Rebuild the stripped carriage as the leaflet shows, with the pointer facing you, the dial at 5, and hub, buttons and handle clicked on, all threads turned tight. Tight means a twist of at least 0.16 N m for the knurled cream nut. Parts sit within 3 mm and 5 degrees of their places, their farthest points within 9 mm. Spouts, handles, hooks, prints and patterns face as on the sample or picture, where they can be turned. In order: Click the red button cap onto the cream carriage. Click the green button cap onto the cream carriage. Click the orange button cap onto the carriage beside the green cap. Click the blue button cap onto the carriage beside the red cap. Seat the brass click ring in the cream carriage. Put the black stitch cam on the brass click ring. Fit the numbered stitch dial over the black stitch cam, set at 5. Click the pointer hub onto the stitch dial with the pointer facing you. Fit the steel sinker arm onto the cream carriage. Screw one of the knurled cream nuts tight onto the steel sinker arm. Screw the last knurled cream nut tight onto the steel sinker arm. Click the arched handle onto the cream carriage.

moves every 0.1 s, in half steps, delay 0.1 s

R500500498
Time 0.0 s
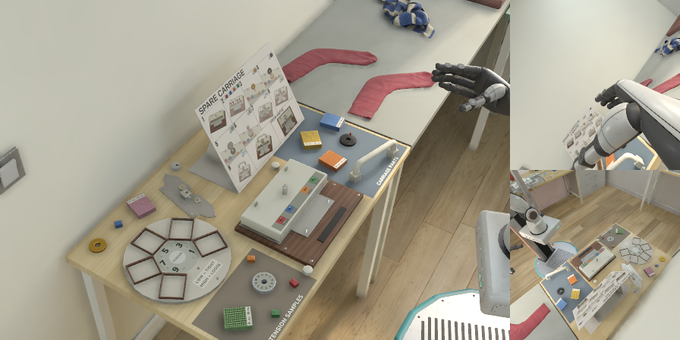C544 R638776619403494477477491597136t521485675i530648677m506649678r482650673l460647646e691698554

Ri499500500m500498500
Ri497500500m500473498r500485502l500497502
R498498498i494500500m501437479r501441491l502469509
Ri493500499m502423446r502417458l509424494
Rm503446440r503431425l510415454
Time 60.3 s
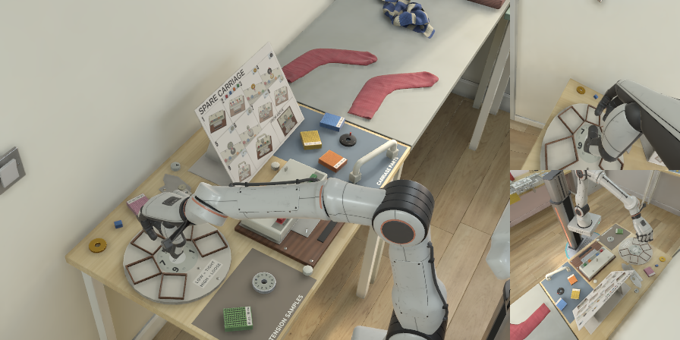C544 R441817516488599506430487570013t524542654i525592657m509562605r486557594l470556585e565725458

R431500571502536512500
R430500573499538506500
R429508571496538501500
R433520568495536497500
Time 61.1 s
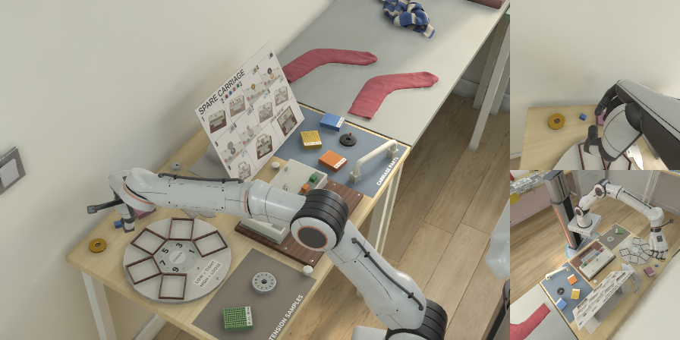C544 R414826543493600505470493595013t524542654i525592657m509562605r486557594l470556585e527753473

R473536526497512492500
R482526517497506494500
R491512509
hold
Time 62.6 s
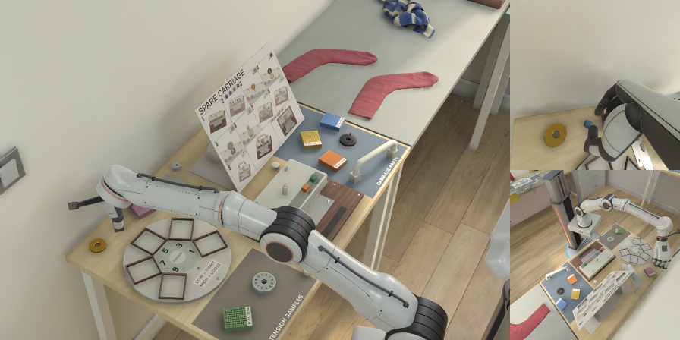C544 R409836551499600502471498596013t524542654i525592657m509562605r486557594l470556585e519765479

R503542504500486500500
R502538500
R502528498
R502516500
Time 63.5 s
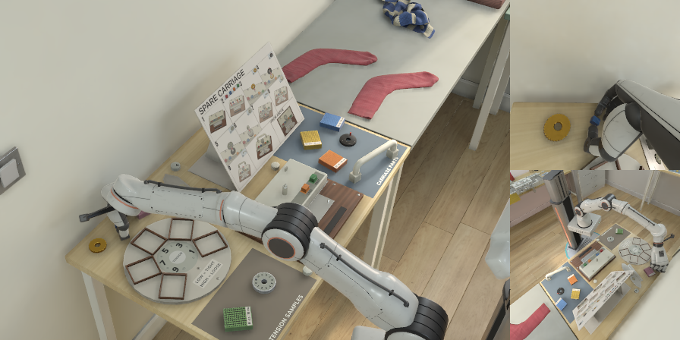C544 R409846552499600502463498593012t524543654i525591656m509562605r486557594l470556585e520765480

R502502498t500504500i500496500
Rt500503500i500496500
Ri500496501
R502502500t500502501i500496501
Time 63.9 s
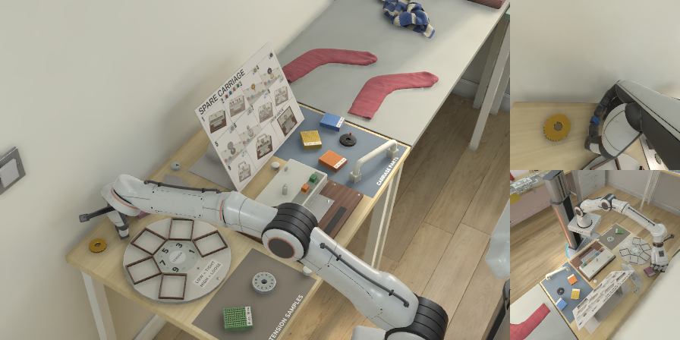C544 R409846552499600502463498593005t524547654i525586656m509562605r486557594l470556585e520765480

Rt500503500i500496500
Rt500504500i501495500
Rt500504500
Rt500500499i500499499
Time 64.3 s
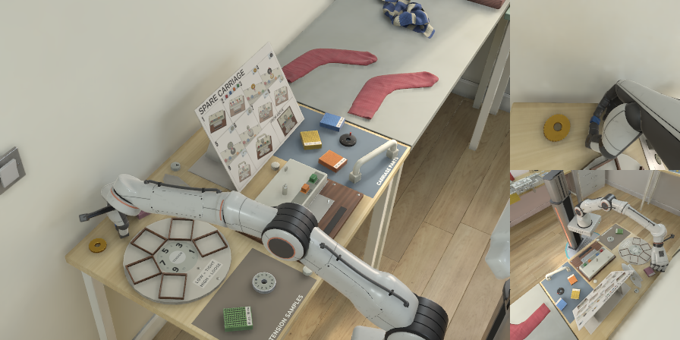C544 R409846552499600502463498593001t524549655i526583657m509562605r486557594l470556585e520765480

Rt501502498i500498498m500500497r500501497l500500498
Rt501504497i501495497m500499495r500500496l501500496
Rr500500496l501501496
Rt501505499m500500495r500500496l501501496
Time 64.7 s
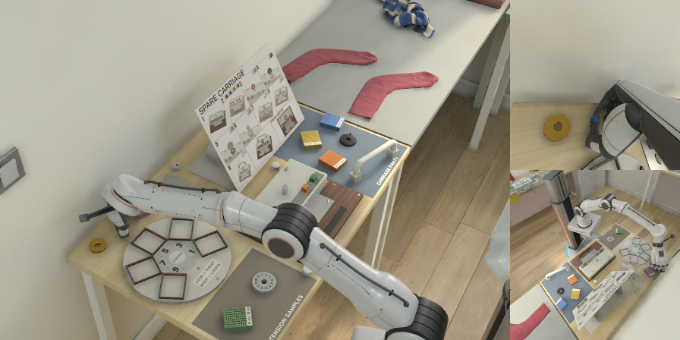C544 R409846552499600502463498593001t524550653i526582655m509561601r486557590l470556581e520765480

Ri500496499m500500495r500500496l501501496
Rr500500496
Rm500500496r499501496l500501497
R502492498m500500496r499501496l500501497
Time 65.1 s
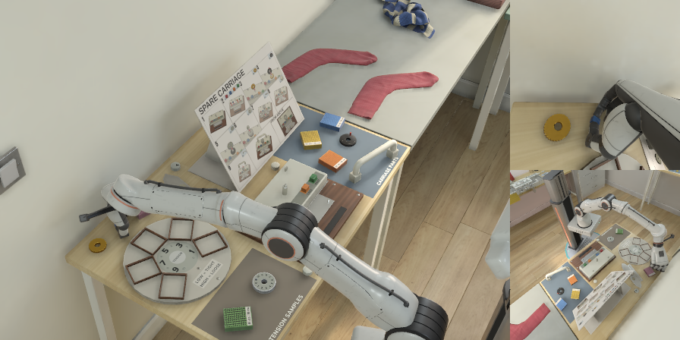C544 R409846552499600502463498593000t525550654i526582656m509561595r486557585l470557577e520765480

R504478499
R508458499500498502500t501505498i501494498m500501497r500501497l500501497
R516442500500496502500
R526432500500492500500m500502498r500502498l500501498
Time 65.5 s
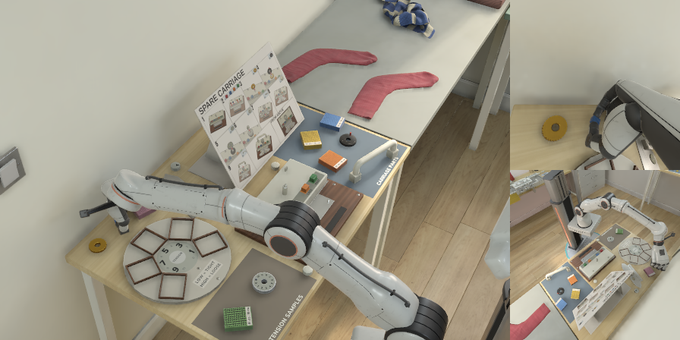C544 R410840552499600502462497593001t525550654i526582656m509562591r486558581l469559574e521763480

R541424502500490498500
R561430503500490500500m500502498r499502499
R585444504500488500500
R600464504500486500500
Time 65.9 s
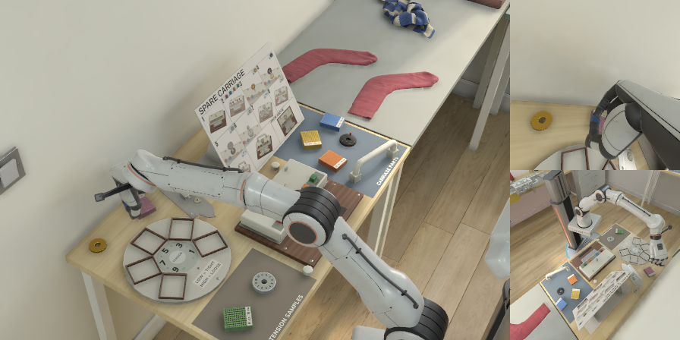C544 R423824552499600503454497589002t525550654i526582656m509564589r486560580l469559572e535746477

R602478506498484498500
R604486505498484498500
R604492505500484498500
R604494505500482500500
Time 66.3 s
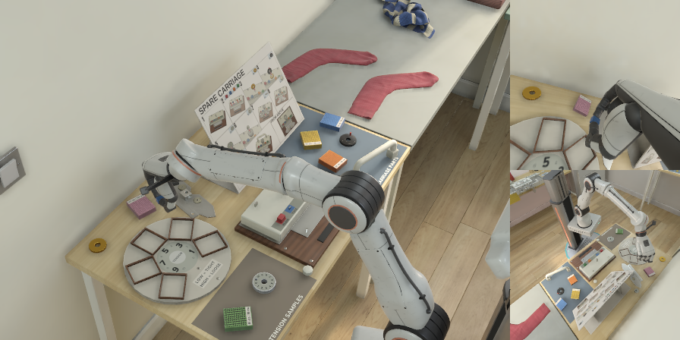C544 R443821553498600503445497583002t525550654i526582656m509564589r485560580l469560572e549735474

R606496505498482498500
R608498505498482498500
R604498505500482498500
R604500505500482498500
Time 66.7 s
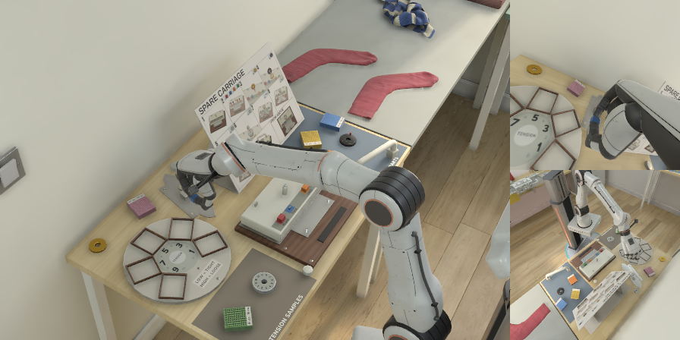C544 R466821554498600503434497575002t525550654i526582656m509564589r485560580l469560572e566727468

R606500505498482498500
R606504505498484498500
R604506505498484498500
R604508505498484498500
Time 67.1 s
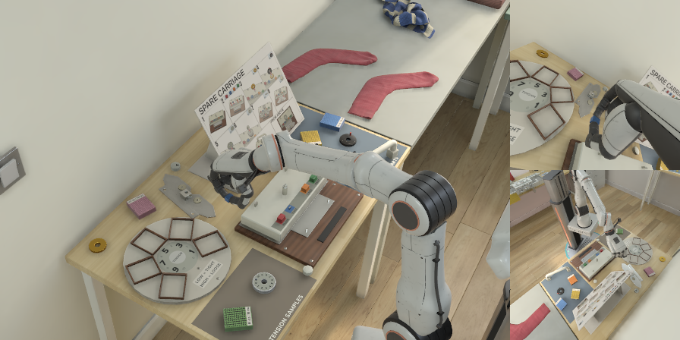C544 R491822555498600502424497564002t525550654i526582656m509564589r485560580l469560572e581722460

R604512505498484498500
R600516506500486498500
R592520505500488498500
R579518505498492498500
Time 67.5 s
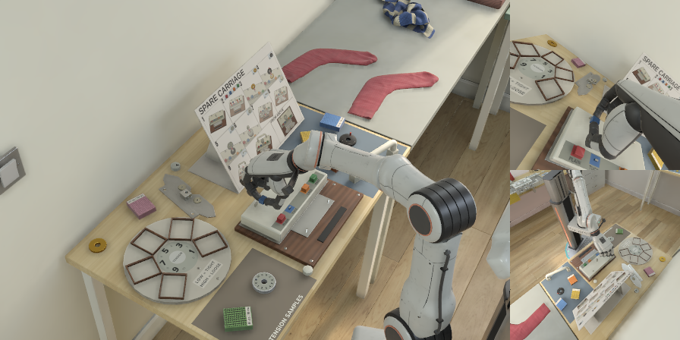C544 R513825556497600503417496556002t525550654i526582656m509564589r485560580l469560572e587721455

R567516504498494498500
R547512501
R531510502500496498500
R516506500
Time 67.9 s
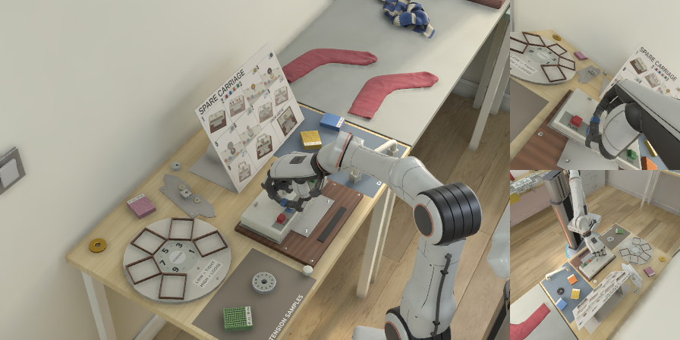C544 R524828556497600502415496553002t525550654i526582656m509564589r485560580l469560572e588721454

R508502501
hold
hold
hold
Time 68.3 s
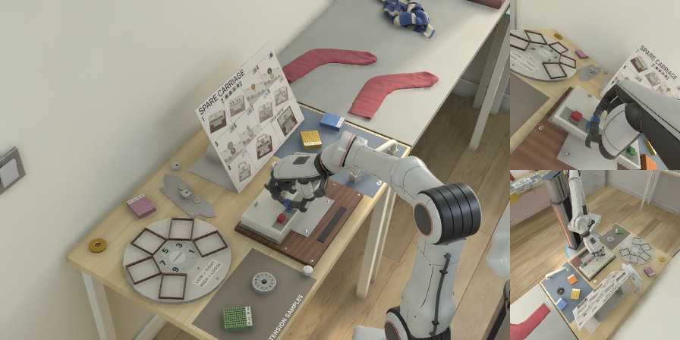C544 R525829557497600502415497553002t525550654i526582656m509564589r485560580l469560572e588721454

hold
hold
R498500498
hold
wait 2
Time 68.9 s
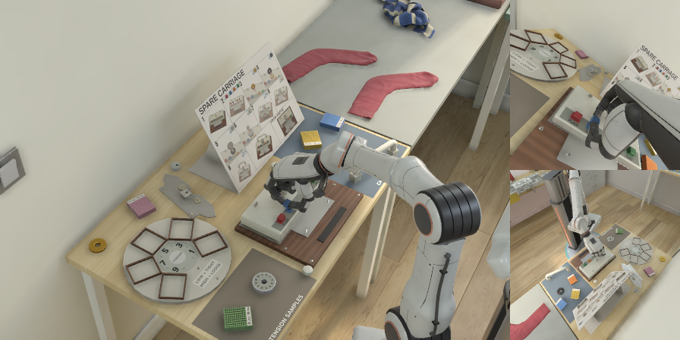C544 R525829557498600502415497553002t525550654i526582656m509564589r485560580l469560572e588721454

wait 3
R502500500500502500500
R506502501500504500500
R510506503500506500500
R510508503500506500500
R508510501500504500500
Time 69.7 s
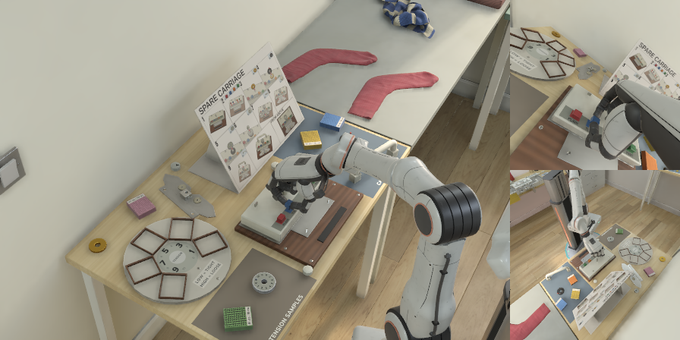C544 R526830557498600502417497556002t525550654i526582656m509564589r485560580l469560572e588721454

R504512499
R500512500
R500512500
hold
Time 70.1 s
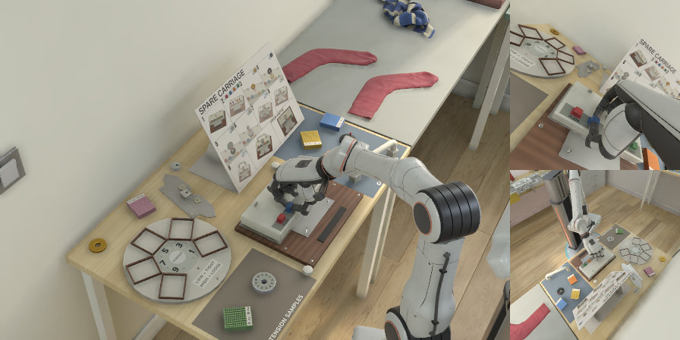C544 R527833557498600501418497557002t525550654i526582656m509564589r485560580l469560572e588721455

hold
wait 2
R500502498
hold
hold
